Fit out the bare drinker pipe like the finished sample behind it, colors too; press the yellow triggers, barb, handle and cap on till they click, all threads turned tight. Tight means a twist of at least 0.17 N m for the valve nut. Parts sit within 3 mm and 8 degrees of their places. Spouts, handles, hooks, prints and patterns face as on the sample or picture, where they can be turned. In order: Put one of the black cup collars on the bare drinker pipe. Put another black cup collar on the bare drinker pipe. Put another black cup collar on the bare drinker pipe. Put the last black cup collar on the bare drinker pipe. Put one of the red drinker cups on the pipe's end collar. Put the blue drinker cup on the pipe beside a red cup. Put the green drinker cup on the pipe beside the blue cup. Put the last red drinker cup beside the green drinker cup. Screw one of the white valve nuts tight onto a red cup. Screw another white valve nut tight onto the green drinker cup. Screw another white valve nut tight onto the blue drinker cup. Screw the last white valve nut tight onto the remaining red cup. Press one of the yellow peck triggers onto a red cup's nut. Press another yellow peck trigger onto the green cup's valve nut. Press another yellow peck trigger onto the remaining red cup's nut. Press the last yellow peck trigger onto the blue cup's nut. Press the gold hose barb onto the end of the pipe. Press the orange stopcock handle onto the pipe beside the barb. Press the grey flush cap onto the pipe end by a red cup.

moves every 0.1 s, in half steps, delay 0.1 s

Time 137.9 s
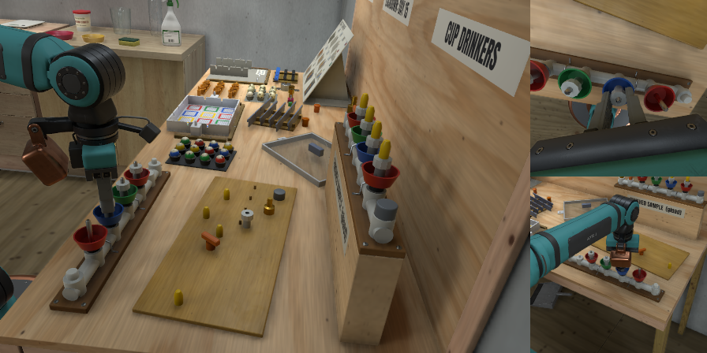C528 R437602401500600500527500404023

hold
hold
hold
R498500500500500500512
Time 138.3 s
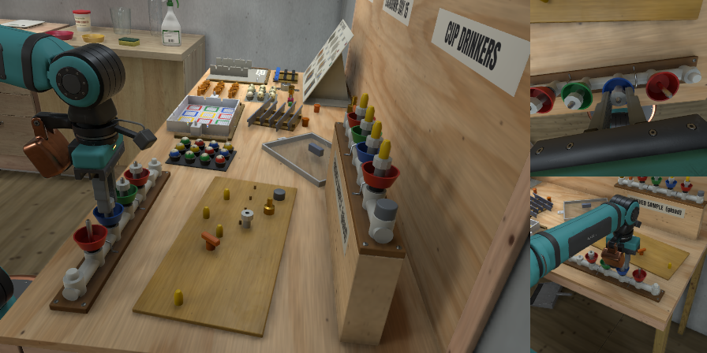C528 R437602401500600500503500400023

hold
hold
R498498500
R498498500500496500500
R498498500500474500500
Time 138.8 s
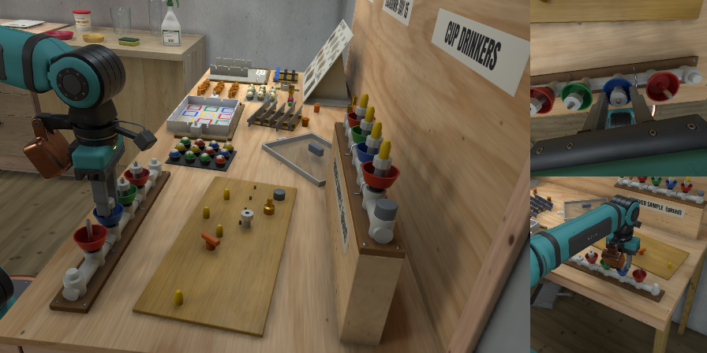C528 R438602401499600500503500400035

R498498500500444500500
R498498500500410500500
R498498500500386500500
R498498499501374498500
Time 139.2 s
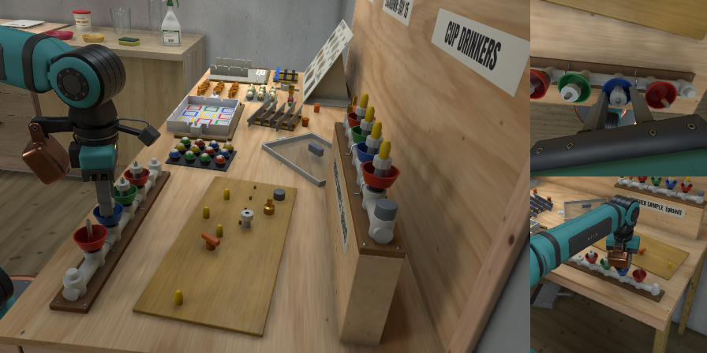C528 R437602401499600500533500406035

R497498501501370498500
R497498500499370499500
R498498501499370498500
R500498500500370500500
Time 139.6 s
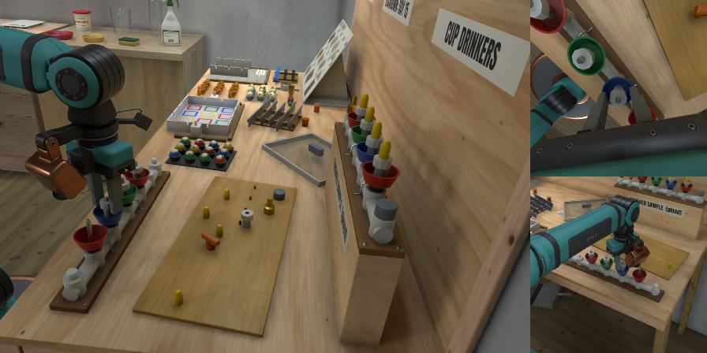C528 R437602401500600500591500459035

R498498500500370500500
R498498500500370500500
R498498502500370498500
R498498499501370498500
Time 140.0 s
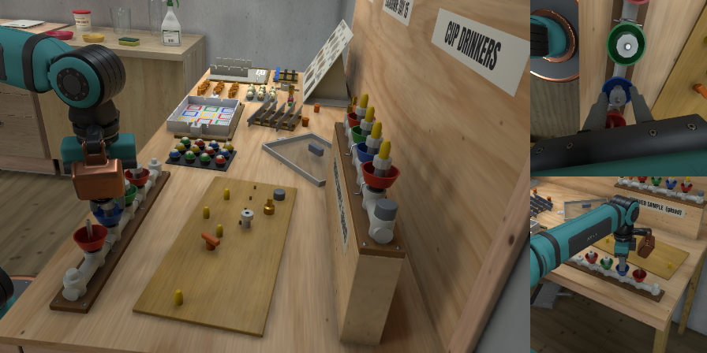C528 R438602401500600500592500540035

R498498499500370500500
R497498500500370500500
R498498501500370500500
R498498501500370500500
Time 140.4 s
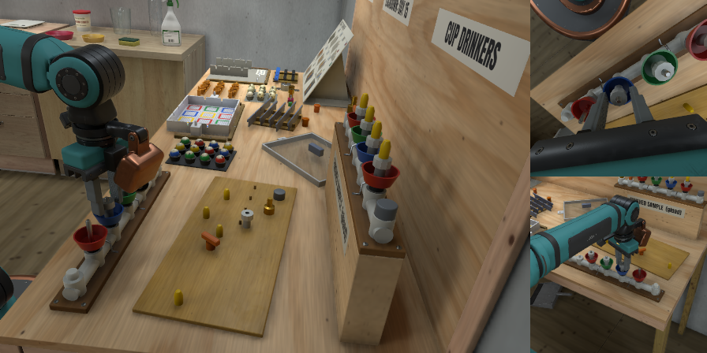C528 R438602401500600500532500595035

R498498500500370500500
R498498500500370500500
R498498499502370501500
R498498499502370501500
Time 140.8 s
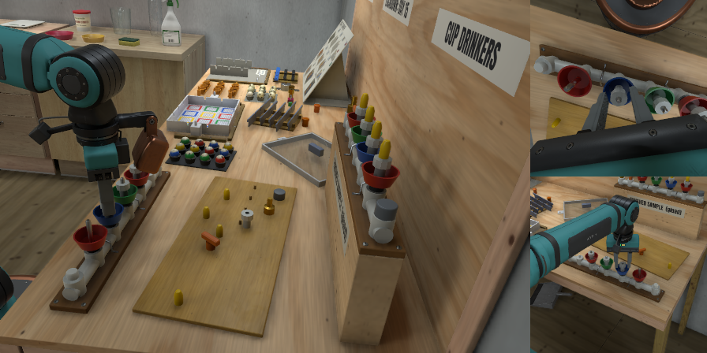C528 R438602401500600500451500587035

R499498502500370500500
R498498501500370500500
R498498501500370500500
R498498498500370500500
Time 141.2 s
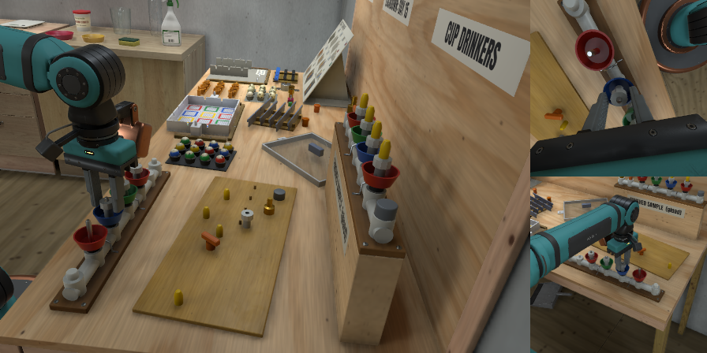C528 R437602401500600500403500522035

R498498500500370500500
R498498500500370500500
R498498499500374500500
R498498499500388500500
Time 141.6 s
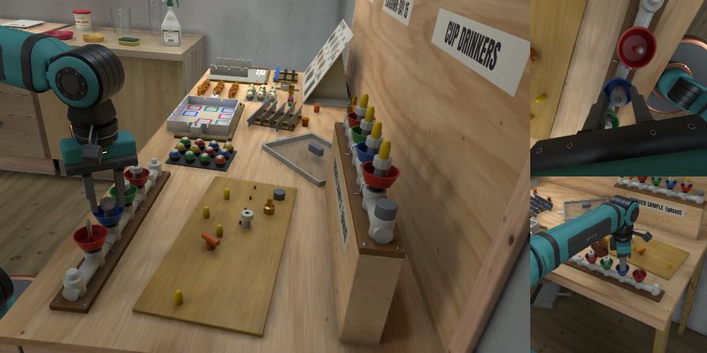C528 R437602401500600500418500443035

R497498500500410500500
R498498501500446500500
hold
hold
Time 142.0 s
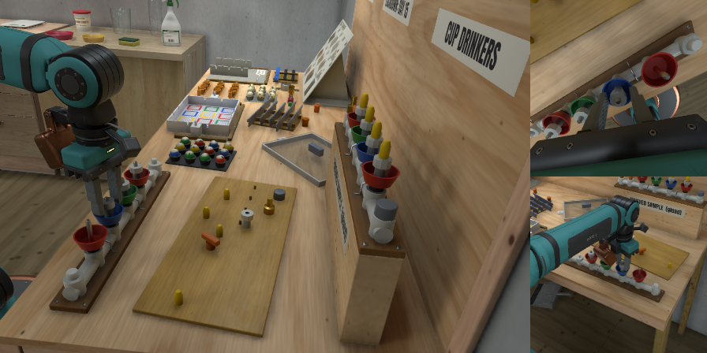C528 R437602401500600500465500406035

R498498501500500500485
hold
hold
hold
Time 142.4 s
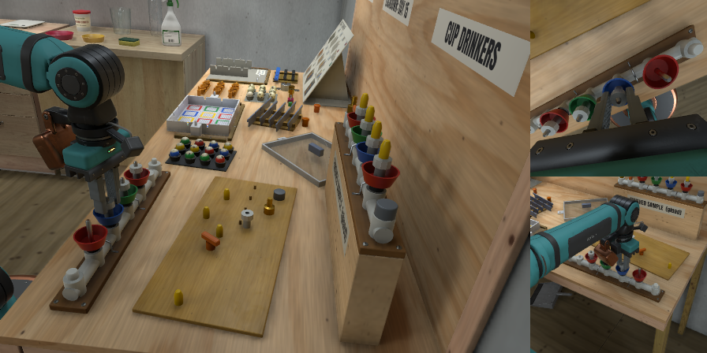C528 R438602401500600500467500406024

R498498501500504500500
R498498501500528500495
R498498501500558500500
R498498501500590500500
R498498501500612500500
